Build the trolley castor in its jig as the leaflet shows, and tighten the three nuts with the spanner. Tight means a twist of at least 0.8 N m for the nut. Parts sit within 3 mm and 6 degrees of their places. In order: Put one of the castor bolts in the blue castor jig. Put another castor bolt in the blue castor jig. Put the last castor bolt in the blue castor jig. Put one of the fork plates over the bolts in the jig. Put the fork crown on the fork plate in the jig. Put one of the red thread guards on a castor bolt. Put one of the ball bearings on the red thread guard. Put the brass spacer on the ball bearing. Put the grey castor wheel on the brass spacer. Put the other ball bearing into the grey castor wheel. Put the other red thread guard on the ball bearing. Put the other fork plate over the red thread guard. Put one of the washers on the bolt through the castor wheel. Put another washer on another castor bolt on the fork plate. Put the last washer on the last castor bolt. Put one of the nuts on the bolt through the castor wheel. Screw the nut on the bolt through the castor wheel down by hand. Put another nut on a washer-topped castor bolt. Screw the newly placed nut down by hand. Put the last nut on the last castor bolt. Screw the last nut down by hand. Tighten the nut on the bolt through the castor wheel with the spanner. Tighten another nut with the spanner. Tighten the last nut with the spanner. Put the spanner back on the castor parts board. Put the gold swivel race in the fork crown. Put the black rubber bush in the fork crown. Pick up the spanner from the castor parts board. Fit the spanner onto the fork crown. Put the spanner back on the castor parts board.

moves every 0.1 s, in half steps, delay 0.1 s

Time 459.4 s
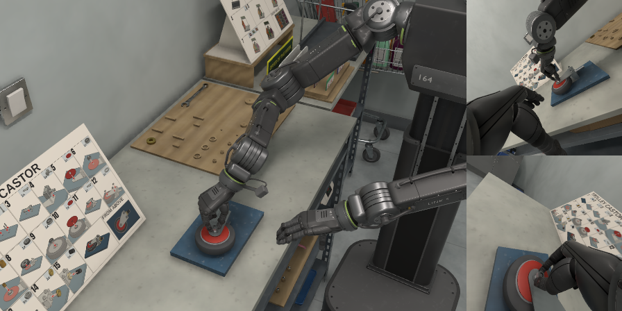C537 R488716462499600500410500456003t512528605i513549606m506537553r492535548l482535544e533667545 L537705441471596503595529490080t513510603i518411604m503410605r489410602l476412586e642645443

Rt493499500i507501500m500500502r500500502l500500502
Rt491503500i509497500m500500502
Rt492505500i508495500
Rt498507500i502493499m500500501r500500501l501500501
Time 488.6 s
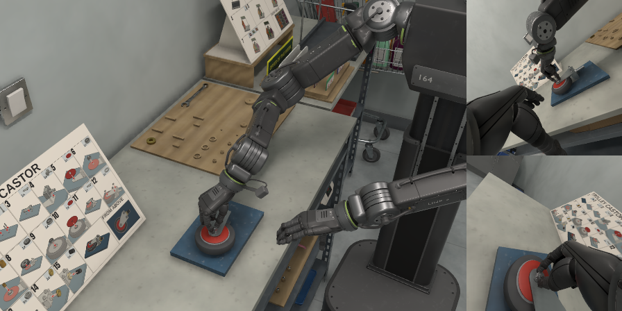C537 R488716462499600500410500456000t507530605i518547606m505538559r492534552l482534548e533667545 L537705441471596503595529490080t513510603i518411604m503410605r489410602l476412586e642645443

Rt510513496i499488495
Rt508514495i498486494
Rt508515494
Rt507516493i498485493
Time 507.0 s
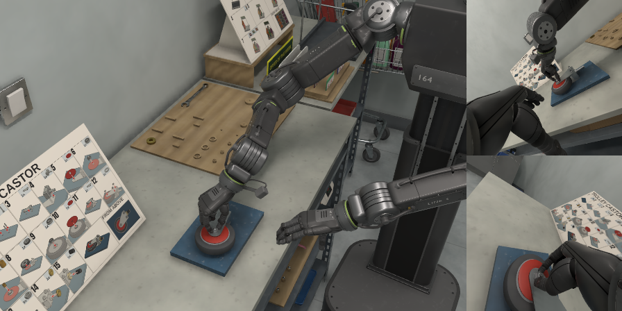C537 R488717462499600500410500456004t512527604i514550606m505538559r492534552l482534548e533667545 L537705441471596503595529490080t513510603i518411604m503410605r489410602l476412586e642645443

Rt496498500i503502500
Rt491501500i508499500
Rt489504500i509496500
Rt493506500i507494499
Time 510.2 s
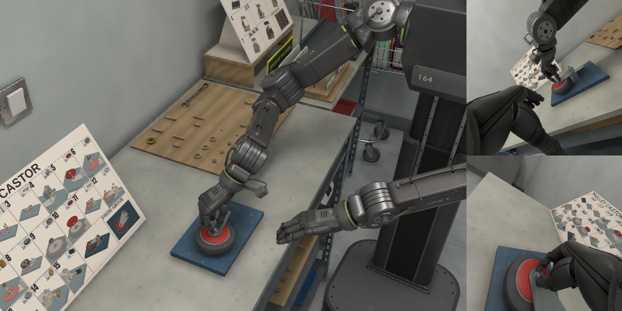C537 R488717462499600500410500456000t509530605i520547606m505538559r492534552l482534548e533667545 L537705441471596503595529490080t513510603i518411604m503410605r489410602l476412586e642645443

Rt508511497
hold
hold
Rt505515495i497485494
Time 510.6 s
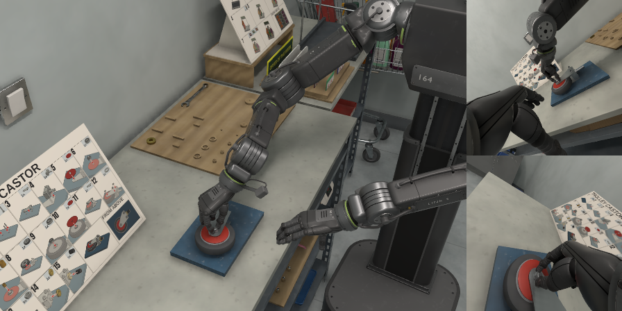C537 R488717462499600500410500456000t510529606i520547606m505538559r492534552l482534548e533667545 L537705441471596503595529490080t513510603i518411604m503410605r489410602l476412586e642645443

Rt502511497i498490496
Rt496502498i501499498
Rt494498499i503503499
Rt496497500i501503500
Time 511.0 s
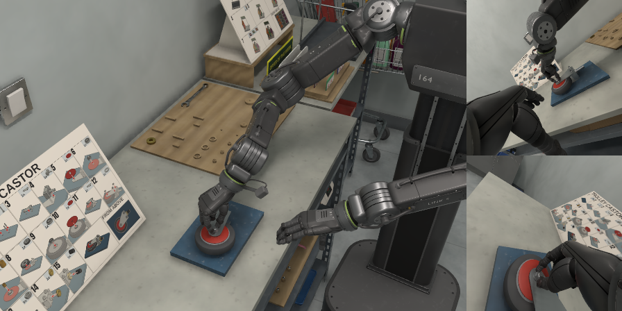C537 R488717462499600500410500456000t506530605i521548605m505538559r492534552l482534548e533667545 L537705441471596503595529490080t513510603i518411604m503410605r489410602l476412586e642645443

Rt501495500i498504500
Rt506495500i494504500
Rt508496500i493503500
Rt499501500i501500500
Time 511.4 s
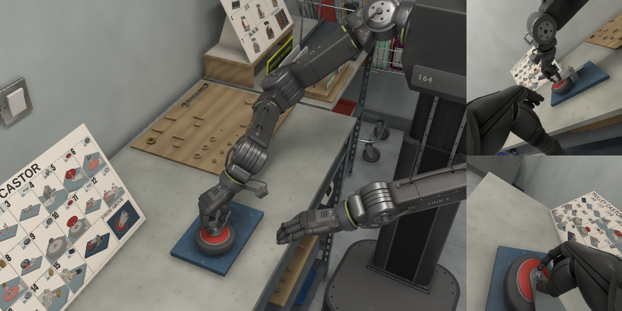C537 R488717462499600500410500456007t508525605i518553605m505538559r492534552l482534548e533667545 L537705441471596503595529490080t513510603i518411604m503410605r489410602l476412586e642645443

Rt501500500i498501500m500499502r500500502l500500501
Rt503500500i497501500m500499503l500499502
Rt504501500i495503500r500500503
Rt503506500i498497500
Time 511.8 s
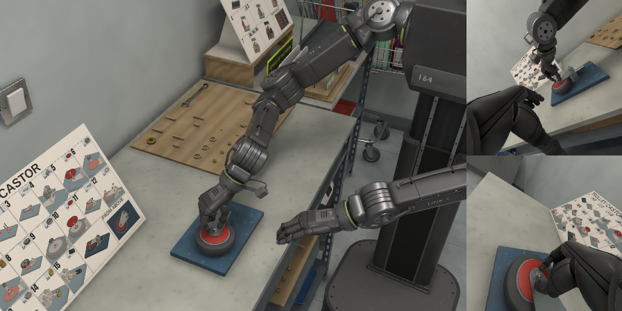C537 R488717462499600500410500456008t511525605i514554605m505537561r492534554l482533549e533667545 L537705441471596503595529490080t513510603i518411604m503410605r489410602l476412586e642645443

Rt501506500
Rt500506500i500495500
Rt500503499i500499499
Rt501508497i501493498m500500499r500500499
Rt502513495i502488496m500500497r500500497l501500498
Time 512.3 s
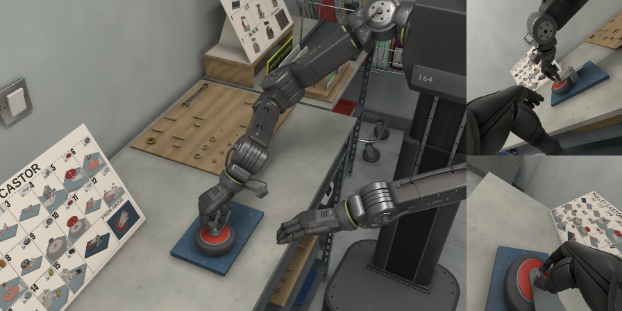C537 R488717462499600500410500456004t512528605i513552606m505537562r492534555l482533550e533667545 L537705441471596503595529490080t513510603i518411604m503410605r489410602l476412586e642645443

Rt502516494i503485495
R503498500t501513496i502488496m500500497r500500498
Rt501508498i501493498m500500497r500500498l501500498
Rt503506498i500496498r499500498
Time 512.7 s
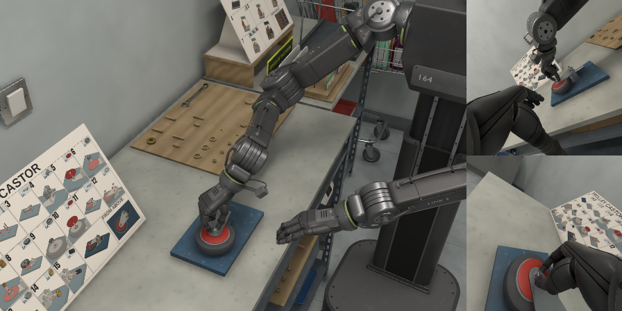C537 R488717463499600500410500456000t511531604i514550605m505537559r492534553l483533548e533667545 L537705441471596503595529490080t513510603i518411604m503410605r489410602l476412586e642645443

Rt503505499i500496499m500500497r499500498l500500498
Rr500500498
Rt504507498i501494498r500501498l500501498
Rt504509497i501493497m500501498r500501498
Rt504510496i501491497
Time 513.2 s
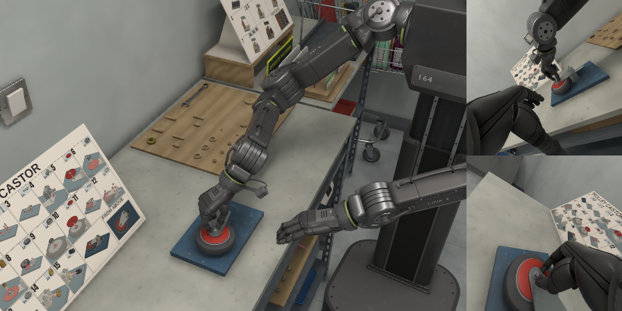C537 R488717463499600500410500456000t511530604i513550605m505537555r492534549l482533545e533667545 L537705441471596503595529490080t513510603i518411604m503410605r489410602l476412586e642645443

Rt504512496i502490497r500501498l500501499
Rt504513495i502489496m500500499
Rl500501499
Ri502488495r500501499
Ri502488496
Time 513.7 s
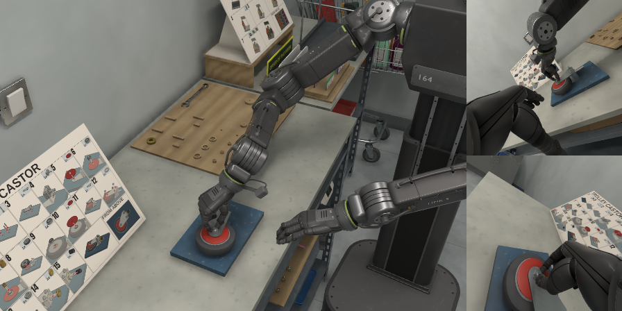C537 R488717463499600500410500456000t511532604i514549604m505538553r492536547l482535543e533667545 L537705441471596503595529490080t513510603i518411604m503410605r489410602l476412586e642645443

Rt505513496
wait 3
Rt503513495m500500501r500500501
Rt500500499i501501499l500500501
Rt499495500i501505500m500500502r500499502l500499502
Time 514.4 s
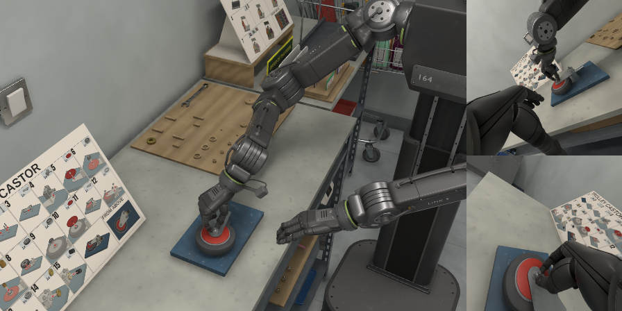C537 R488717463499600500410500456000t511532604i514549605m505538553r492536547l482535543e533667545 L537705441471596503595529490080t513510603i518411604m503410605r489410602l476412586e642645443

Rt497496500i503504500m500500502
Rt494500500i506500500m500500502r500500502
Rt492504500i507496500m500500502l501500501
Rt493506500i506495500r500500501
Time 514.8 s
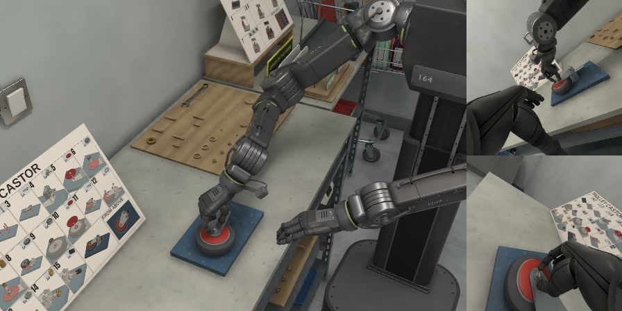C537 R488717462499600500410500456004t506528604i519552605m505538556r492535550l482534545e533667545 L537705441471596503595529490080t513510603i518411604m503410605r489410602l476412586e642645443

Rt499507500i501494500l500500501
Rt508510499i497490498m500500501r500500501l500500501
Rt513513497i494486495
Rt515509498i495490496m500500501
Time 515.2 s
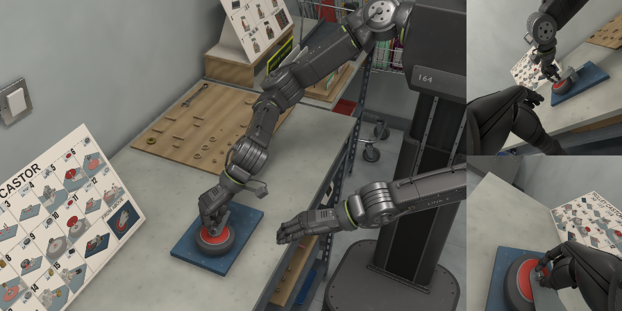C537 R488717462499600500410500456000t504534604i522546605m505538557r492535551l482534546e533667545 L537705441471596503595529490080t513510603i518411604m503410605r489410602l476412586e642645443

Rl500500501
hold
Rt512513496
Rt511515494i498487494m500500501r500499501
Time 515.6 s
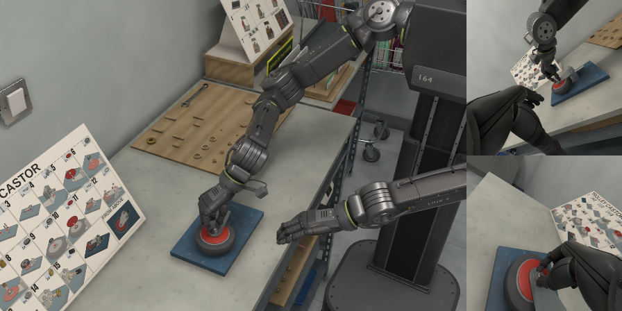C537 R488717462499600500410500456000t509530606i519548606m505538558r492536551l482534547e533667545 L537705441471596503595529490080t513510603i518411604m503410605r489410602l476412586e642645443

Rt509517493i497486493
Ri498485493
Rt508518492
Rt506519492i502484494
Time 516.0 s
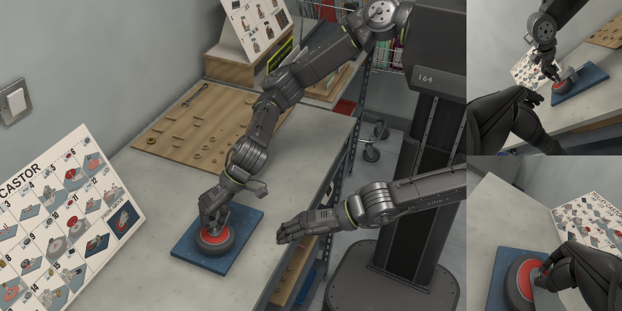C537 R488717462499600500410500456001t513530605i515550605m505538559r492535552l482534547e533667545 L537705441471596503595529490080t513510603i518411604m503410605r489410602l476412586e642645443

Rt499502499i498499500
Rt499499499i498502499
Rt500497499i499503499
Rt499499499i501502499
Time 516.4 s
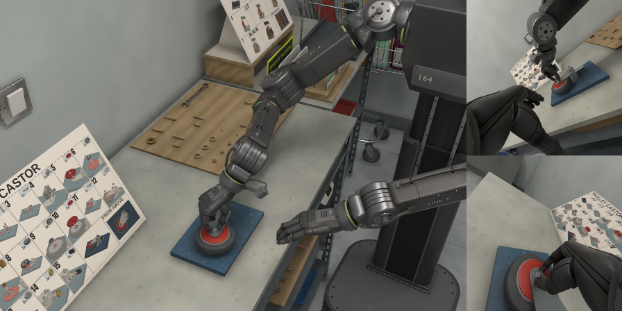C537 R488717462499600500410500456004t513528605i513552605m505538559r492535552l482534547e533667545 L537705441471596503595529490080t513510603i518411604m503410605r489410602l476412586e642645443

Rt495500500i505501500
Rt490503500i508497500
Rt490506500i509495500
Rt495507500i505494500
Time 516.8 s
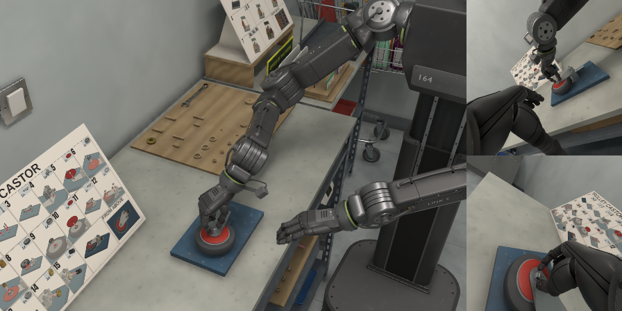C537 R488717462499600500410500456004t505528604i520551605m505538559r492535552l482534547e533667545 L537705441471596503595529490080t513510603i518411604m503410605r489410602l476412586e642645443

Rt504509499i499492498
Rt511512498i494488496
Rt513513497i494486495
Rt514508498i496490497
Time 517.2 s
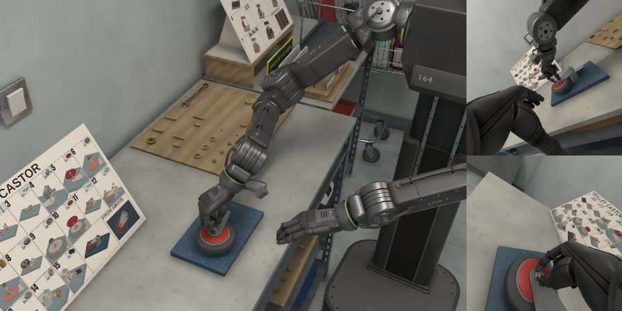C537 R488717462499600500410500456000t504534604i521546605m505538559r492535552l482534547e533667545 L537705441471596503595529490080t513510603i518411604m503410605r489410602l476412586e642645443

Rt514509497i497490496
Rt513511496i497489495
Rt511514495i497488494
Rt510516494i497486493
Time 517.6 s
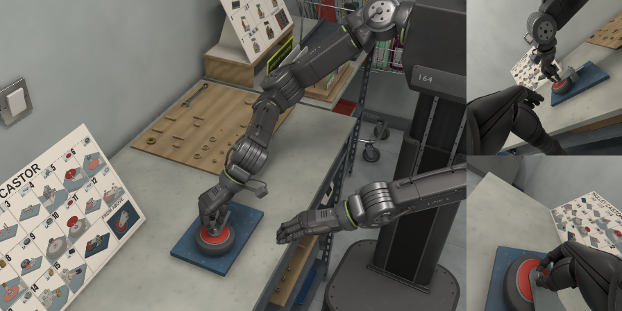C537 R488717463499600500410500456000t509531605i519548606m505538559r492535552l482534547e533667545 L537705441471596503595529490080t513510603i518411604m503410605r489410602l476412586e642645443

Rt509517493i498485493
hold
Rt507519492
hold
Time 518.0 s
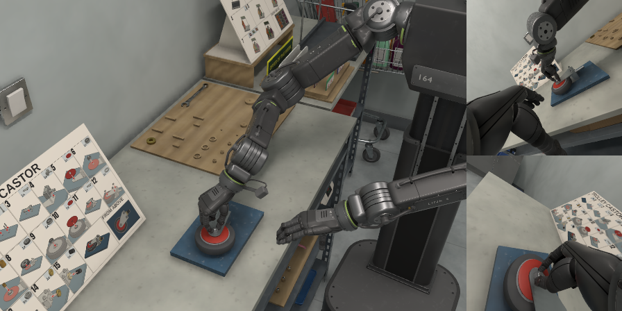C537 R488717462499600500410500456001t512530605i516549605m505538559r492535552l482534547e533667545 L537705441471596503595529490080t513510603i518411604m503410605r489410602l476412586e642645443

Rt501500499i497501499
Rt501497499i497504499
Rt500497499
Rt497499500i503502500
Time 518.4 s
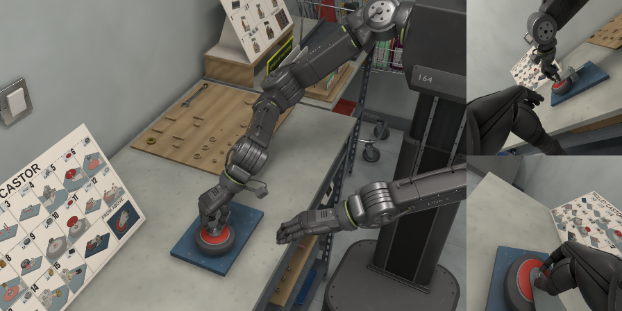C537 R488717462499600500410500456005t513528604i513552605m505538559r492535552l482534547e533667545 L537705441471596503595529490080t513510603i518411604m503410605r489410602l476412586e642645443

Rt492502500i507499500
Rt490505500i509495500
Rt493507500i507494500
Rt500508499i501493499
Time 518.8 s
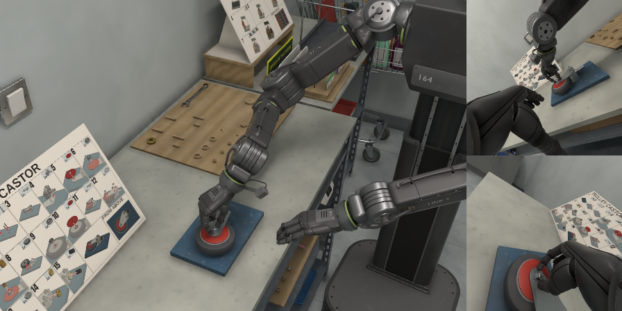C537 R488717462499600500410500456002t504530604i522550605m505538559r492535552l482534547e533667545 L537705441471596503595529490080t513510603i518411604m503410605r489410602l476412586e642645443

Rt508511498i496489497
Rt513513497i494486495
Rt514508499i495490497
Rt514508498
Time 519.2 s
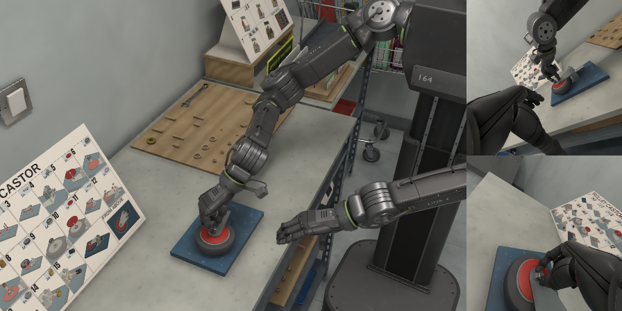C537 R488717462499600500410500456000t504534604i521546605m505538559r492535552l482534547e533667545 L537705441471596503595529490080t513510603i518411604m503410605r489410602l476412586e642645443

Rt513510497
Rt511513495i497488494
Rt510515494i498486493
Rt509517493
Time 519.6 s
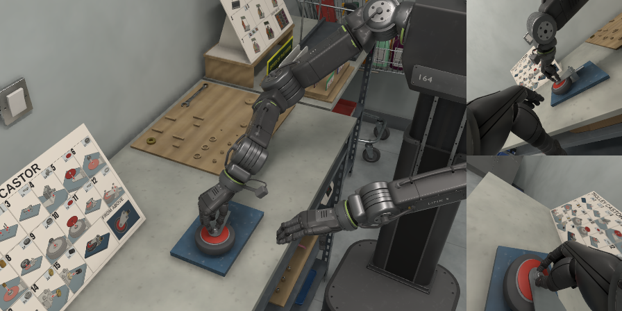C537 R488717463499600500410500456001t511530605i517549606m505538559r492535552l482534547e533667545 L537705441471596503595529490080t513510603i518411604m503410605r489410602l476412586e642645443

Rt507518493
Rt506519492i499484493
Ri499483493
Rt501501499i498499499
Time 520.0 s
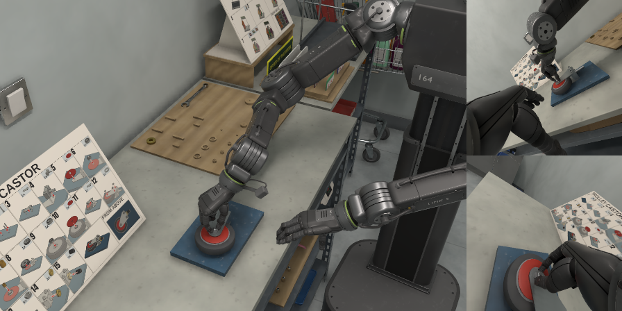C537 R488717462499600500410500456001t513530605i513550605m505538559r492534552l482534547e533667545 L537705441471596503595529490080t513510603i518411604m503410605r489410602l476412586e642645443

Rt499498499i500503500
Rt499497499i500504499
Rt497499499i502502499
Rt493501500i506500500
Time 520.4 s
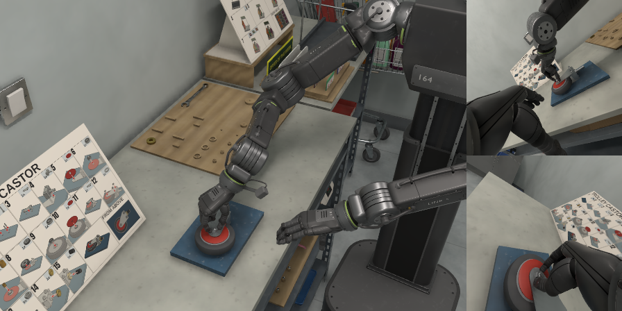C537 R488717462499600500410500456006t513527604i513553605m505538559r492534552l482534547e533667545 L537705441471596503595529490080t513510603i518411604m503410605r489410602l476412586e642645443

Rt490504500i509497500
Rt491506500i508495500
Rt497507500i503493500
Rt505510499i497491498
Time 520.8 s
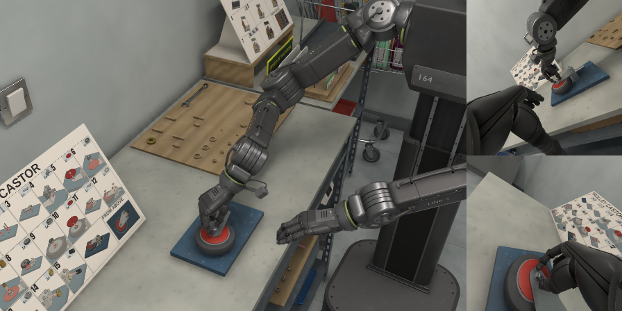C537 R488717462499600500410500456000t502531604i523549605m505538559r492534552l482534547e533667545 L537705441471596503595529490080t513510603i518411604m503410605r489410602l476412586e642645443

Rt511513498i494487496
Rt513513497i495487495
Rt514508498i497491497
Rt514509497i497490496
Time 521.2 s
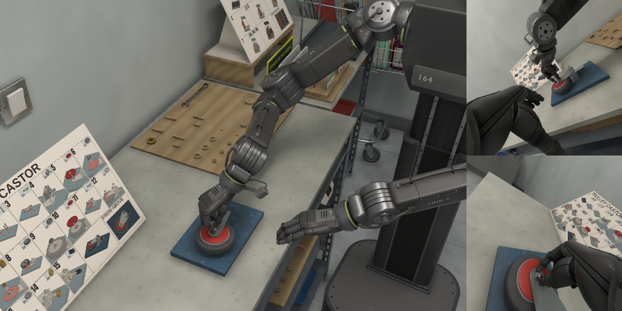C537 R488717462499600500410500456000t505534605i520547605m505538559r492534552l482534547e533667545 L537705441471596503595529490080t513510603i518411604m503410605r489410602l476412586e642645443

Rt513511496i496489495
Rt512514495i497487494
Rt510516494
Rt508518492i499485493
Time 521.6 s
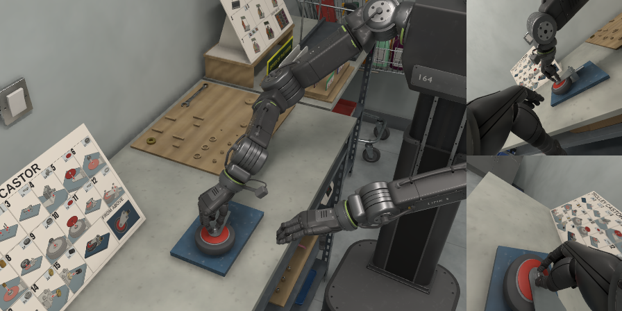C537 R488717463499600500410500456001t511530605i517549606m505538559r492534552l482534547e533667545 L537705441471596503595529490080t513510603i518411604m503410605r489410602l476412586e642645443

Ri499484493
Rt507519492
hold
Rt500500499i498501499
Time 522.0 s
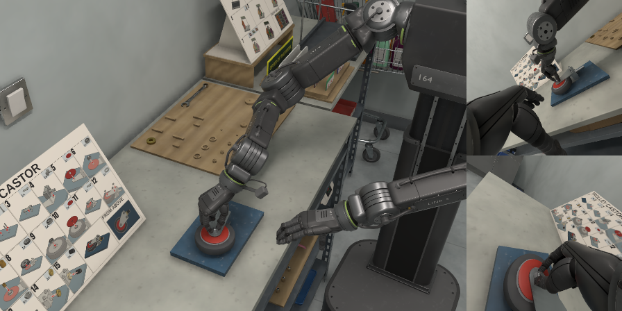C537 R488717462499600500410500456001t513530605i515550606m505538559r492534552l482534547e533667545 L537705441471596503595529490080t513510603i518411604m503410605r489410602l476412586e642645443

Rt500497499i497504499
Rt499497499i499503499
Rt496500500i504501500
Rt492503500i508498500
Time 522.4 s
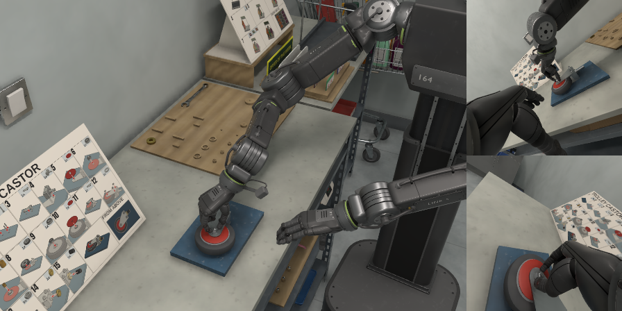C537 R488717462499600500410500456006t512527604i513553605m505538559r492534552l482534547e533667545 L537705441471596503595529490080t513510603i518411604m503410605r489410602l476412586e642645443

Rt490506500i509495500
Rt494507500i506494500
Rt502509499i500493499
Rt510511498i495489497
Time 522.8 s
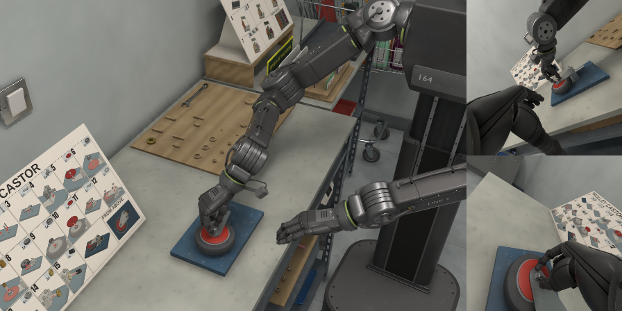C537 R488717462499600500410500456000t502533604i523548605m505538559r492534552l482534547e533667545 L537705441471596503595529490080t513510603i518411604m503410605r489410602l476412586e642645443

Rt513513497i494486495
Rt514508498i495490496
hold
Rt514510496
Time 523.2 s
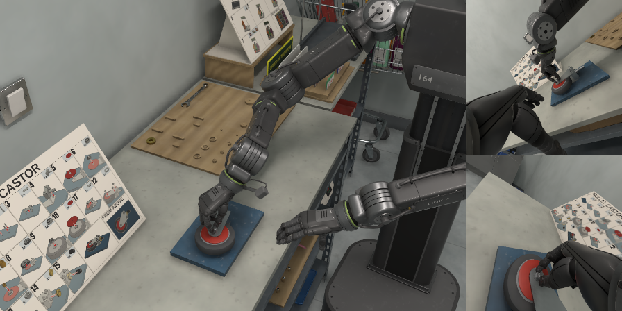C537 R488717462499600500410500456000t506532605i519547606m505538559r492534552l482534547e533667545 L537705441471596503595529490080t513510603i518411604m503410605r489410602l476412586e642645443

Rt512514495
Rt509516494i498487494
Rt508517493i498485493
Rt507518493i499484493
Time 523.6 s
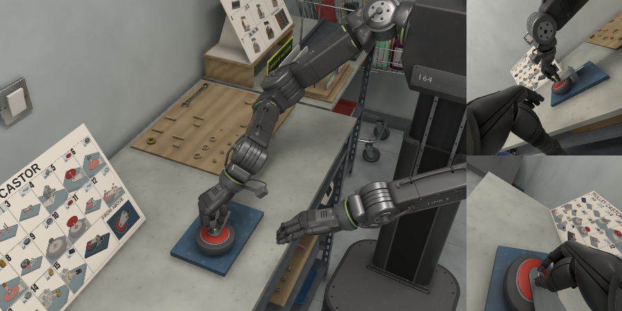C537 R488717463499600500410500456001t511530605i516550606m505538559r492534552l482534547e533667545 L537705441471596503595529489080t513510603i518411604m503410605r489410602l476412586e642645443

Rt506519492
hold
Rt498501499i500500499
Rt498498499i500503499
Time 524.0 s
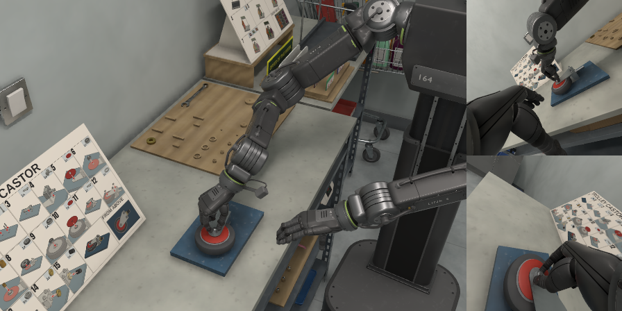C537 R488717462499600500410500456001t515530605i513550605m505538559r492534552l482534547e533667545 L537705441471596503595529490080t513510603i518411604m503410605r489410602l476412586e642645443

R503498500t499497499i500503499
Rt497499499i503502500
Rt493502499i507499500
Rt490505500i509496500
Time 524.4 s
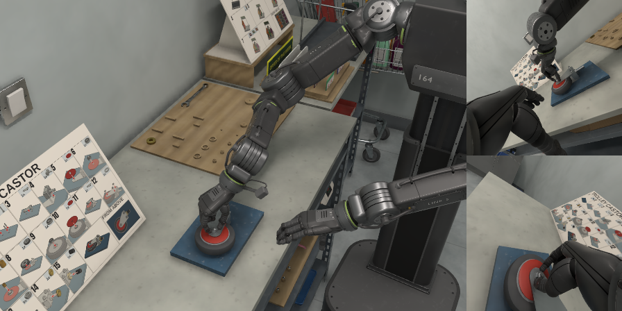C537 R488717462499600500410500456006t512527604i515553605m505538559r492534552l482534547e533667545 L537705441471596503595529490080t513510603i518411604m503410605r489410602l476412586e642645443

Rt491506500i508495500
Rt498508500i502494500
Rt506510499i496490498
Rt512513497i493486495
